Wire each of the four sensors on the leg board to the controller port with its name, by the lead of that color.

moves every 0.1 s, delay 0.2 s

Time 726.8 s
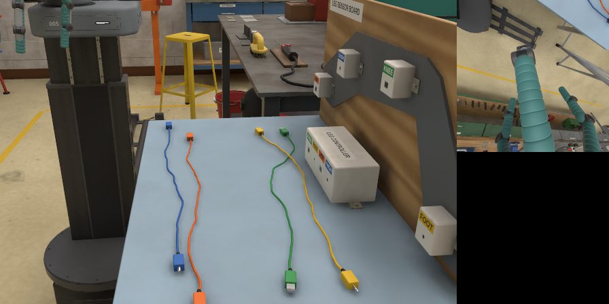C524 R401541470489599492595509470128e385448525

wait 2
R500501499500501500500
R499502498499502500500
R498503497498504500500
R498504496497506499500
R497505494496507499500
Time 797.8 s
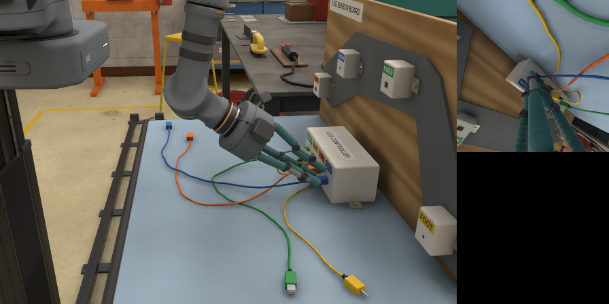C524 R539600453582557508443582495020e482500449

hold
R498498500
R495494500
R491486504500497500504
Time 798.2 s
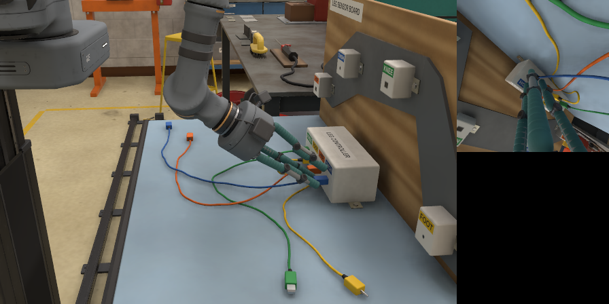C524 R538600453581558508443582495028e482499449

R489477511500493500500
R489475520500489500500
R492479530500485500500
R493484537501482499500
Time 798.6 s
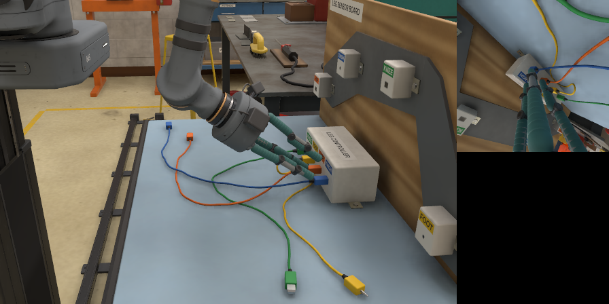C524 R534593457581558513443582491032e479491448

R490489539501481499500
R485492538501481500500
R480495536500482500500
R477497534501482500500
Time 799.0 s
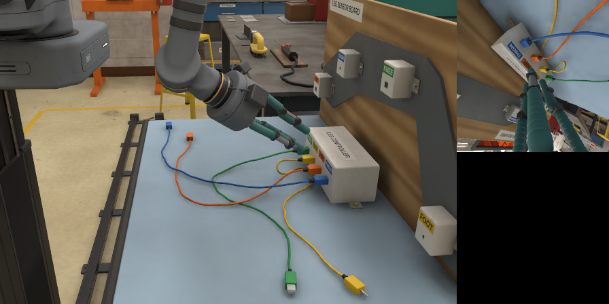C524 R529587472575557534448582476032e479486448

R474499533501481500500
R471501530501481500500
R469502528501481500500
R467503526501482500500
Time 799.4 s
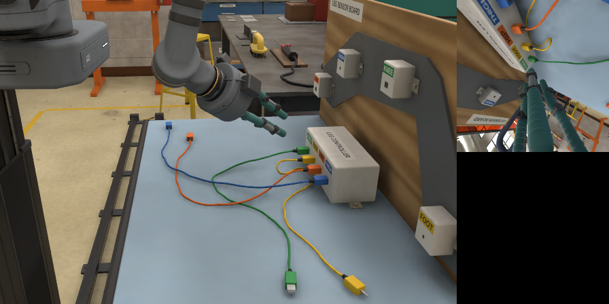C524 R521585485565557551455582465032e479485449

R466503525501481500500
R465504523501481500500
R465506521501481500500
R464507520501482500500
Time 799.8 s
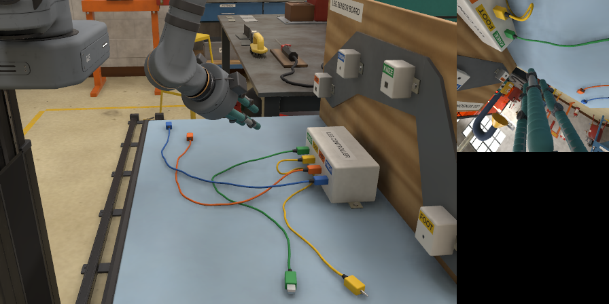C524 R506587497548556567467583455032e481487450

R463508519500482500500
R463509518500481500500
R464511517501481501500
R466514517501482501500
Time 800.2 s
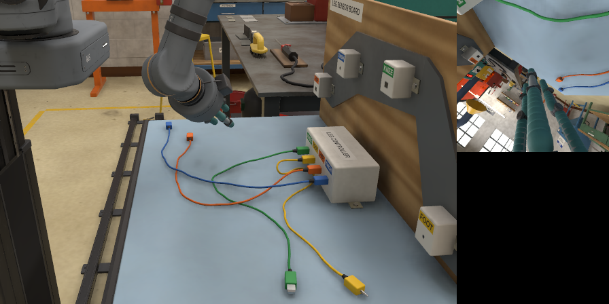C524 R488590507525556579483583447032e484493454

R467518516501482500500
R474519513500484500500
R485517508500487500500
R494512505500492500500
